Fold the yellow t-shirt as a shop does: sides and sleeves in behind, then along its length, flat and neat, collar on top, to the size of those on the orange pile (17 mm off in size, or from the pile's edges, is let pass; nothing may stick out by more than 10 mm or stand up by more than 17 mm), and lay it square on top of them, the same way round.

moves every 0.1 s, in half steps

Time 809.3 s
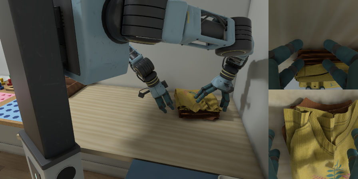C523 R587605453466594508406466501112t518433631i519566631m481566631r481434631e569523388 L538609453550586505504492600030t518523631i519477631m481477631r481523631e461529499

R487502498
R486498500
R486498500
R486498500
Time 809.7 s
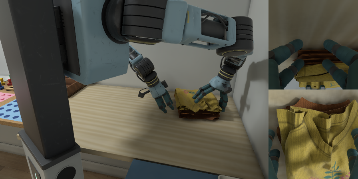C523 R585605453466594508406466501112t518433631i519566631m481566631r481434631e570523387 L538609453550586505504492600030t518523631i519477631m481477631r481523631e461529499

R487498498
R486498497t500501500
R489498497
R489498497
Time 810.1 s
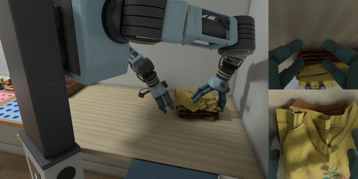C523 R584605453466594508406466501112t518434631i519566631m481566631r481434631e570522386 L538609453550586505504492600030t518523631i519477631m481477631r481523631e461529499

R492498500
hold
R494498500
hold
Rt500501501
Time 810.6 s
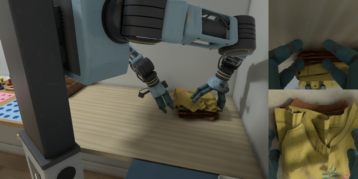C523 R583605453466594508406466501112t518434631i519566631m481566631r481434631e571522386 L538609453550586505504492600030t518523631i519477631m481477631r481523631e461529499

hold
hold
R501498499 L497494500501500501500t500499500i500501500m500502500r500499500
R507496499 L494488500t500496499i500506499m500507498r500494499
R513490499 L493484501501500504500t500499500i500501500m500501500r500499500
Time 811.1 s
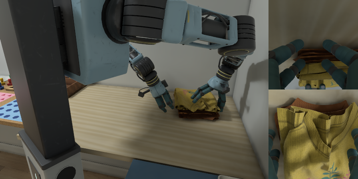C523 R584605453466594508406466501112t518434632i519566631m481566631r481434631e570522386 L538608453550587505504492600025t518521631i519479631m481480631r481521631e461529499

R516484499 L491482503501500504500m500499500
R513472499 L491482503501500504500
R507464499t500506499i500494500m500494500r500506500 L491480503501500504500
R500460500500502494500t500512499i500488500m500488500r500512500 L491480503501500507500
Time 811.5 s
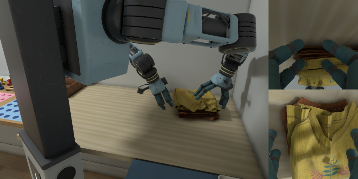C523 R586601453466594508406466501108t518438632i519563631m481563631r481437631e571521386 L537605454547588506504491600027t518522631i519478631m481478631r481522631e461527500

R490460501500502489500i500488500m500488500r500511500 L491478503501498507500
R487460504499502484500t500511500i500489500m500489500r500511500e510458487 L493478504501498507500
R486462506500500483500t500512500i500489500m500489500r500511500 L493478504501498507500
R489468506500498483500t500513500i500488500m500489500r500511500 L497478506503500509500
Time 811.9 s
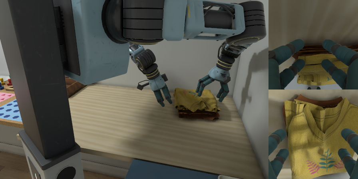C523 R585594454475596508403475502079t518454631i519549631m481549631r481451632e573514383 L536602455543590507504490599027t518522631i519478631m481478631r481522631e461524501

R491476506502494484500t500512500i500489500m500489500r500510500 L499480504503500509500
R494484506500488486500t500512500i500489500m500489500r500510500 L501482507506500509500e516476496
R497490508502482487500t500512500i500488500m500489500r500511500 L504482510506498509500
R498492510502478487500t500512500i500488500m500488500r500511500 L508480514506498509500
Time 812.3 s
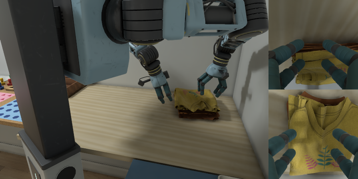C523 R585592455483598507402483494050t518469631i519535631m481536631r481463632e573510382 L536599456538592510504488599027t518522631i519478631m481478631r481522631e464520500

R498492513503476486500t500511500i500488500m500488500r500511500 L511480517504498510500
R500490514503472486500t500505500i500489500m500488500r500512500 L514478520506498511500
R500490517504470484500t500504500i500494500m500494500r500506500 L517480523506498511500
R501492518504468482500i500495499m500495499r500506499 L521480527507498513500
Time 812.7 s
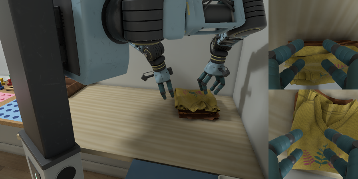C523 R585591458489599507402491480032t518477631i519525631m481525631r481474632e573509384 L539595460533594513504485599027t518522631i519478631m481478631r481522631e466517499

R501492521504466482500t500504499i500495498m500495498r500505498 L524482530507498513500
R503492525504464482500t500508498i500489497m500488497r500512497 L527480533507498513500
R503492528506462480500t500499500i500499500m500499500r500502500 L529482536507498510500
R504494530504462479500t500497501i500502501m500502501 L528484537507498510500
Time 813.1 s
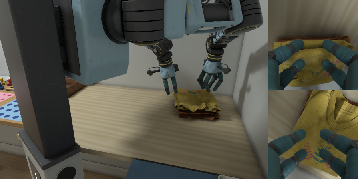C523 R587590463500600508410503457022t518481630i519518630m481518630r481481630e571508387 L544592466525595517504481598027t518522631i519478631m481478631r481522631e469515496

R503496531506460477500 L528488537508496511500
R504496533506460477500 L527488536507496513500
R504496533506458477500 L527492536507498513500
R505496531506458480500 L524494536507498510500
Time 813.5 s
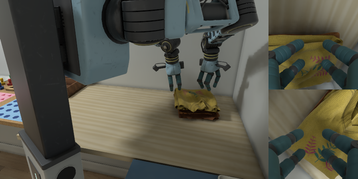C523 R588589468510599513424516437027t518478631i519521631m481521631r481479631e570507390 L549591472517596522504478597027t518522631i519478631m481478631r481522631e474515493

R505498531506458483500 L521498533507498510500
R504500530507458487500 L518498530507498507500
R504502530507458493500 L517500528507498507500
R501504530507458496500 L517502526506498506500
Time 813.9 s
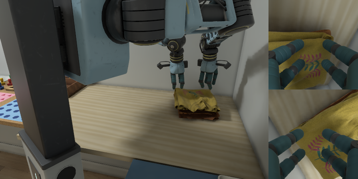C523 R589590474513597519444523421027t518478631i519521631m481521631r481479631e569509392 L553591478512596525504474597027t518522631i519478631m481478631r481522631e477515489

R503506531509460497500 L514504526506498506500
R501508530507462496500 L514504526506498506500
R501508527507464496500 L512504524506498506500
R500508525506468497500 L511504520506498506500
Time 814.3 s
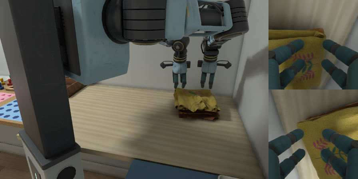C523 R590591479510596525461526412027t518478631i519521631m481522631r481479631e567512394 L556592482508596528504472596027t518522631i519478631m481478631r481522631e480517485

R498508524506470497500 L510504518504498504500
R498506524506472497500 L507506518504498504500
R498506521504474499500 L507506518503498503500
R498506521504476499500 L507506516503498503500
